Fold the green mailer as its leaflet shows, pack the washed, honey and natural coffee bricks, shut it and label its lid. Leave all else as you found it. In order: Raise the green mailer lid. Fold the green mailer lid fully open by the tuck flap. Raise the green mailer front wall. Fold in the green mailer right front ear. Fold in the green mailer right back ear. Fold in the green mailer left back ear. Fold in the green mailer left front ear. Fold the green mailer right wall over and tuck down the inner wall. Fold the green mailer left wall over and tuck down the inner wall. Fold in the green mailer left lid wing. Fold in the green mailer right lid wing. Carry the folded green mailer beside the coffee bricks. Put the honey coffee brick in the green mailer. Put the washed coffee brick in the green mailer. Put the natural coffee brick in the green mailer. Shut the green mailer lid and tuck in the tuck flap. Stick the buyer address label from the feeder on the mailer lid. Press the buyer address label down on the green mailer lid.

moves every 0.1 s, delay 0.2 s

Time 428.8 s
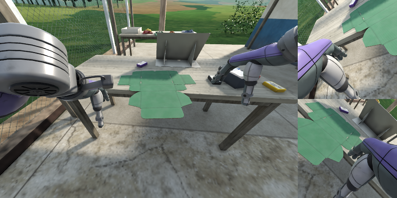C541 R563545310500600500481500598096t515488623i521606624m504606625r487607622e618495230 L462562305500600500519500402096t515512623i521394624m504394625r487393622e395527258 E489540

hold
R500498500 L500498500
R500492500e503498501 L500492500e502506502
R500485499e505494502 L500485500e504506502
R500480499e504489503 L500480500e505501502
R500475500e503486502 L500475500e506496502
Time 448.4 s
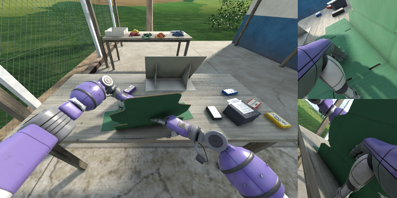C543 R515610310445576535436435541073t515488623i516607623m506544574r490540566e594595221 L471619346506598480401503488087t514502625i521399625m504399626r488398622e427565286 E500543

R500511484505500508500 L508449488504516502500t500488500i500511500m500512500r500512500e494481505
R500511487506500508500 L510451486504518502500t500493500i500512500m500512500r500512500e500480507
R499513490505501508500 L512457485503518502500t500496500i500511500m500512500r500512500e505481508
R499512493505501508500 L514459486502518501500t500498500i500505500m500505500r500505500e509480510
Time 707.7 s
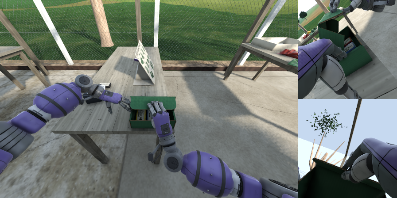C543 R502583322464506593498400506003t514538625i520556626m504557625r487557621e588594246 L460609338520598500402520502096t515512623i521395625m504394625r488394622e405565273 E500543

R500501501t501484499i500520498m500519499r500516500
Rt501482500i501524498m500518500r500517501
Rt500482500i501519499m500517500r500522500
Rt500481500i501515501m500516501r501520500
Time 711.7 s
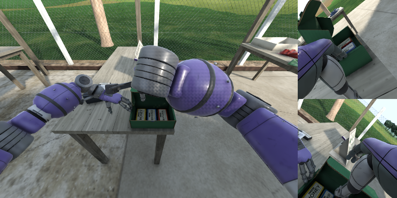C543 R494559325496596529486471595075t515501624i521591625m504592625r488592622e566554292 L460608338520598500402520502096t515512623i521395625m504394625r488394622e405565273 E500543

R501500519482499498500e497476505
R501503518482500499500e496479504
R501505518481500500500e494481504
R500506519481500501500e491488503
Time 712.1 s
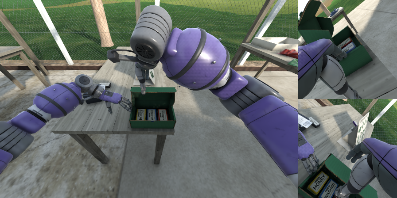C543 R494559331500600502485498599075t515501624i521591625m504592625r488592622e565544295 L460608338520598500402520502096t515512623i521395625m504394625r488394622e405565273 E500543

R500510518482501501500e486494503
R501513518482501502500e486494503
R501516518482501503500e487492502
R501517519482502503500e484489502
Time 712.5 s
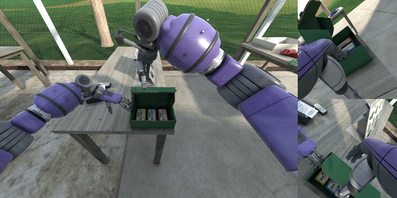C543 R494561338499596474485526595075t515501624i521591625m504592625r488592622e561538297 L460608338520598500402520502096t515512623i521395625m504394625r488394622e405565273 E500543

R501517519483503503500e479490502
R501516517484503504500e474494502
R500510511490502503500e482497500
R500505505 Lm499509501
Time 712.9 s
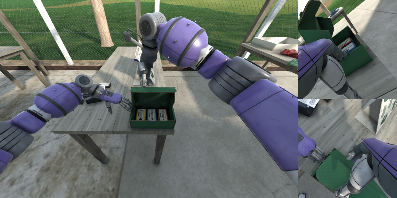C543 R494567344494586449486550585075t515501624i521591625m504592625r488592622e553534298 L460608338520598500402520502096t515512623i521395625m504394625r488394622e405565273 E500543

hold
hold
Lm499509502
hold
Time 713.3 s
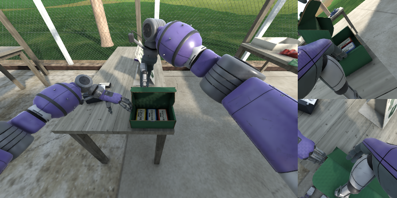C543 R494570346491580441486557581075t515501624i521591625m504592625r488592622e548533298 L460609338520598500402520502096t515512623i521395625m504394625r488394622e405565273 E500543

R500501501
hold
hold
R500501501
Lm499509503
hold
Lm499510503
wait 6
Lm499510502
hold
hold
Lm499510501
hold
hold
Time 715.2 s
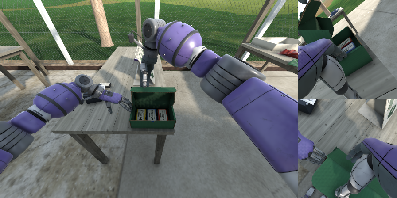C543 R494570346491581442486557581075t515501624i521591625m504592625r488592622e548533298 L460608338520598500402520502096t515512623i521395625m504394625r488394622e405565273 E500543

hold
hold
Lm500509502
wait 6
Lm499509503
hold
hold
hold
hold
hold
Lm499510502
hold
Lm499510501
R500502497501500500500
R501507488505501500500
R501510482509502501500
R501511483511502501500
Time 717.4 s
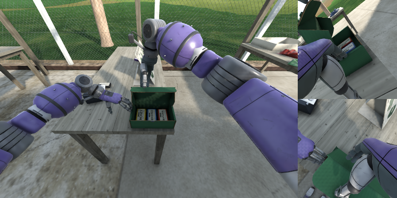C543 R494571345491582443486556582075t515501624i521591625m504592625r488592622e549534298 L460609338520598500402520502096t515512623i521395625m504394625r488394622e405565273 E500543

R500511486513502501500
R500511488514501501500
R500511488514501500500t500501500
R500511488514501500500
